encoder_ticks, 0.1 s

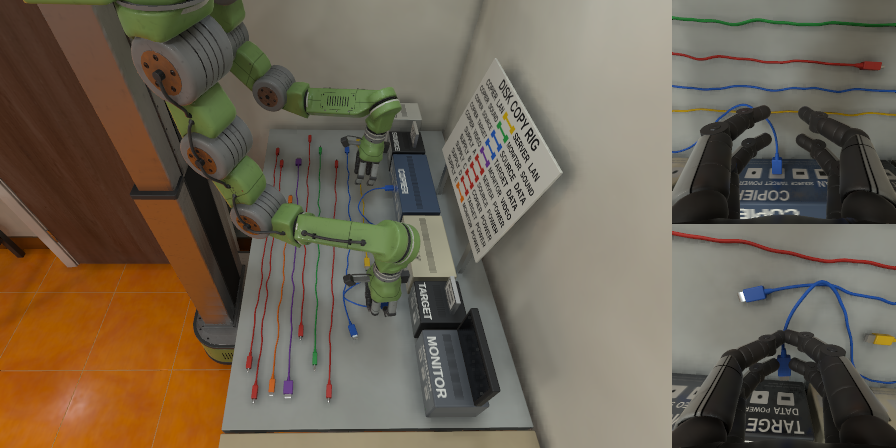R joints 24 6 5 95 128 137 8, 431 -355 855, -2 0 -100, -12 99 0, 0, tips 18 -3 146, 18 5 147, -18 13 145, -18 -13 145. L joints -19 -16 54 62 131 137 58, 419 67 881, -13 0 -99, 1 100 0, 30, tips 18 23 147, 18 -23 147, -18 -22 147, -18 23 147. Torso joints 797. Base. Camera 305 -777 1677, 3 63 -77, 100 -1 2
2318,2118,2100,3133,3501,3606,2135,0,18,-3,146,18,5,147,-18,13,145,-18,-13,145,1827,1863,2666,2756,3539,3602,2708,30,18,23,147,18,-23,147,-18,-22,147,-18,23,147,797,0,0,2048

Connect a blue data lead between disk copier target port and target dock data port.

2314,2119,2106,3133,3486,3625,2132,0,18,30,120,18,-42,105,-18,-32,111,-18,32,112,1827,1862,2666,2757,3539,3602,2708,30,18,22,147,18,-23,147,-18,-23,147,-18,22,147,797,0,0,2048
